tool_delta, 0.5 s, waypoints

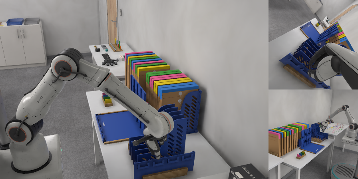R 107 794 991, 24 97 8, -27 -1 96, 14, tips 22 49 177, 34 84 178, 9 85 178, -14 57 94, -30 56 85. Base. Camera 958, 0 42 91, 100 0 0

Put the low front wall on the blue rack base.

R499498541500500500501t500499500i500501500r500501500l500500500 B500500500
